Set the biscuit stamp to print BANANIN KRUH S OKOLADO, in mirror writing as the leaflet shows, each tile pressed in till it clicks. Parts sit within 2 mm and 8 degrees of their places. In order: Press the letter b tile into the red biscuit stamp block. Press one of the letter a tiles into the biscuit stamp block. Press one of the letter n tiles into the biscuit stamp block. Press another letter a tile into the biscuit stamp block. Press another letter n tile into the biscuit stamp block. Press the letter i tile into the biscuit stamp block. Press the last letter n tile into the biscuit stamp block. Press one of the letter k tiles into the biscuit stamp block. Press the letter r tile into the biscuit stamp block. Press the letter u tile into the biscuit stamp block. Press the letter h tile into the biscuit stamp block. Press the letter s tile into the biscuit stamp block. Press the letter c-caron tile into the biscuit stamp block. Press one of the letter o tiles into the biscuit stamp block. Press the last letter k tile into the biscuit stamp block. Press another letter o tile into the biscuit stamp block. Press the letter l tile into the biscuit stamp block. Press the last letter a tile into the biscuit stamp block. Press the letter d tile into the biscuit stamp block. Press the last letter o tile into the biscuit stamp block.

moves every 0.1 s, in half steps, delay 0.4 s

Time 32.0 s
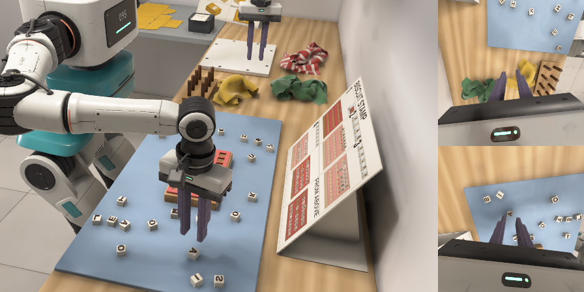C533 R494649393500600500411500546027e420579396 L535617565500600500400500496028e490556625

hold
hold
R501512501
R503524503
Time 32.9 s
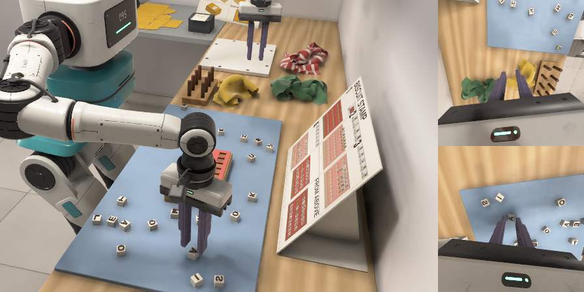C533 R495656393500600500411500545027e420581396 L535617565500600500400500496028e490556625

hold
R500500500500500500473
hold
hold
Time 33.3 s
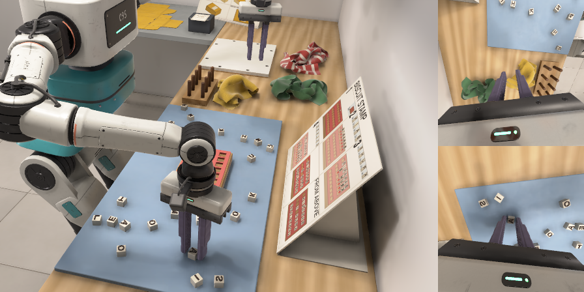C533 R495660393500600500411500545027e421582396 L535617565500600500400500496028e490556625

hold
hold
hold
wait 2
R500480500
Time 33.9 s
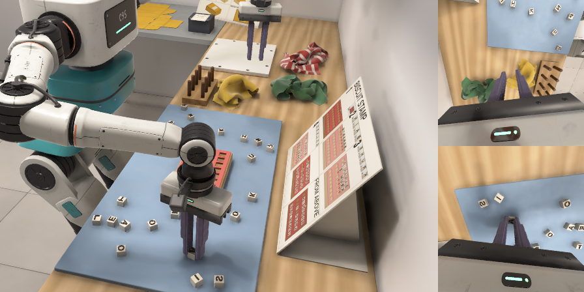C533 R495660393500600500411500545017e421582396 L535617565500600500400500496028e490556625

R501460501
R499448507500492500500
R498446514500482500500
R497452527500466500500
R497464543501450501500
R496480555501436501500
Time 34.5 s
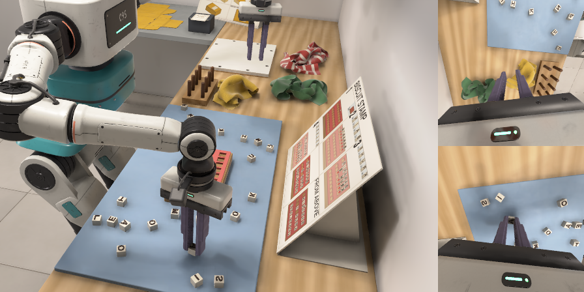C533 R495654394500600500410500544017e420580396 L535617565500600500400500496028e490556625

R497494564500424500500
R497500567500420500500e506492502
R496500568501420501500
R494500567501420501500
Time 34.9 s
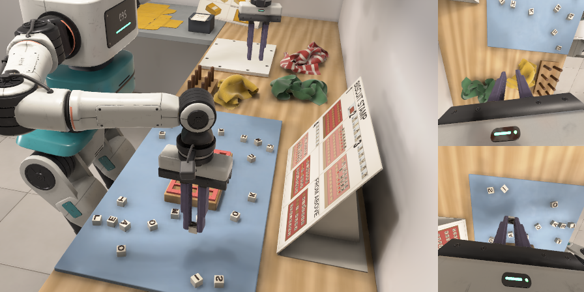C533 R494644401500600500401500514017e419578396 L535617565500600500400500496028e490556625

R494502567501420501500
R497502567501420501500
R497500567501420501500
R497500567501420499500
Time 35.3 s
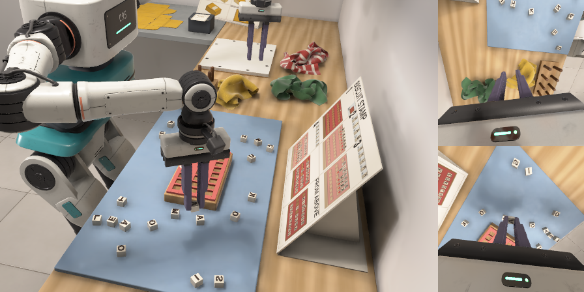C533 R493644416500600499411500454017e421577396 L535617565500600500400500496028e490557625

R494500567501420499500
R494500567501420501500e530494511
R495500565501420501500e533488514
R497500567500420500500
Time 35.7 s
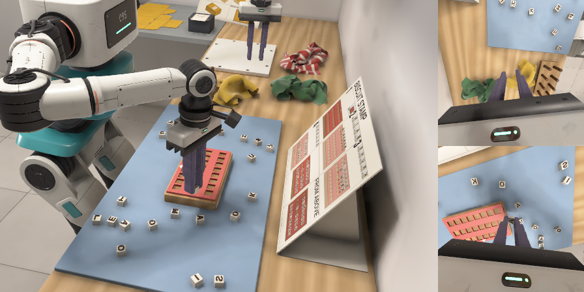C533 R492644431500600499455499410017e426578398 L535617565500600500400500496028e490557625

R494500567500420500500
R495500565501420501500
R497500567501420501500
R496500568501420501500
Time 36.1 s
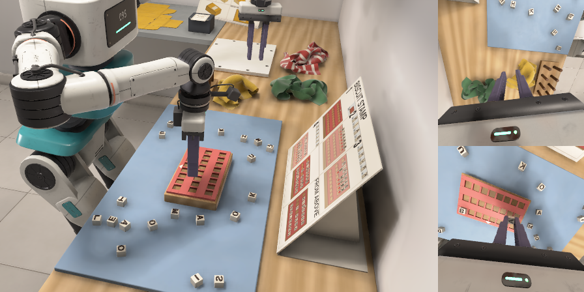C533 R491644446500600500517500401017e433576400 L535617565500600500400500496028e490556625

R495500565500422500500
R495500557500432500500
R496500547501444501500e530494521
R498500533503460500500
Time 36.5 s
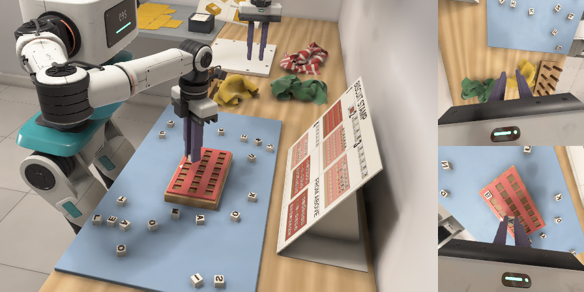C533 R490644461500600500571500430017e442576405 L535617565500600500400500496028e490556625

R500502518501476499500
R501512508500490500500
R500520503
R500518500
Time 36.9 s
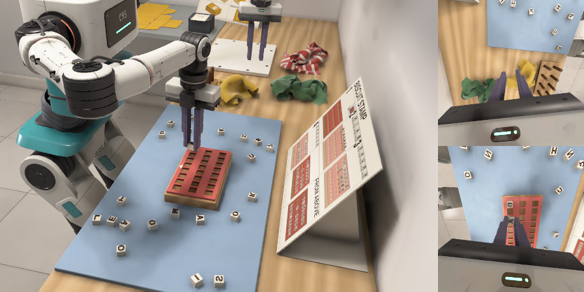C533 R489644473500600500596500472017e449576410 L535617565500600500400500496028e490556625

R500512500
R500508500
hold
hold
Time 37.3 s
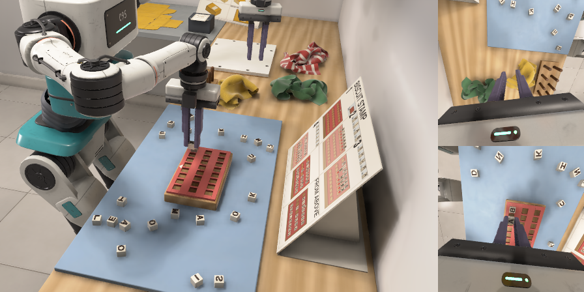C533 R489647475500600500598500479017e450577411 L535617565500600500400500496028e490556625

hold
R501508499
R501514499
R500514500
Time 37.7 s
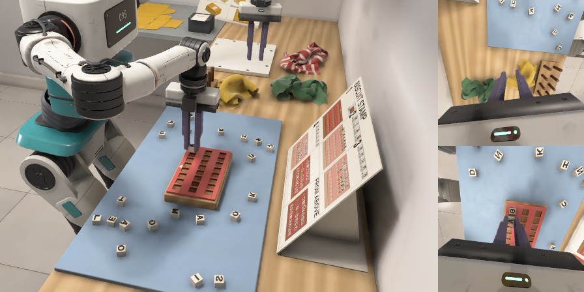C533 R489649475500600500598500479017e450578411 L535617565500600500400500496028e490556625

R499512501
R499510501
R500508500
R500506500
